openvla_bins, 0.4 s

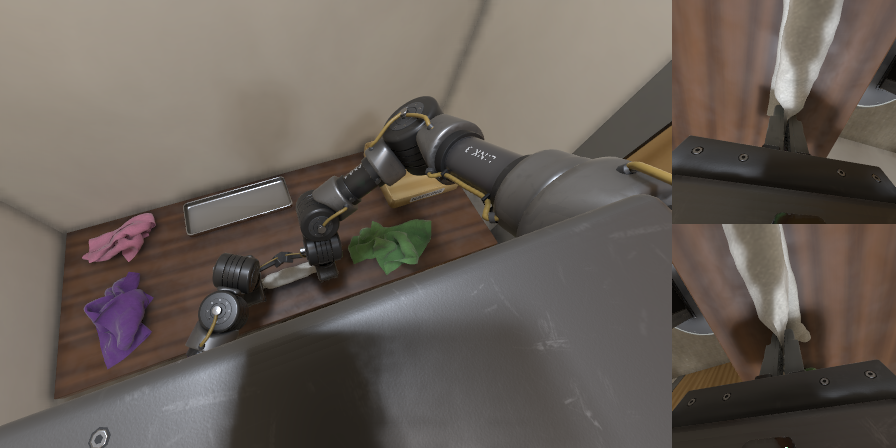R -38 113 815, -5 32 94, -32 -90 29, 4. L -209 166 788, -5 32 95, 32 90 -29, 4. Base. Camera 820, 0 -46 -89

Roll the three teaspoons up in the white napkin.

135 151 132 105 135 125 9 135 152 131 106 135 124 9 128 128 128
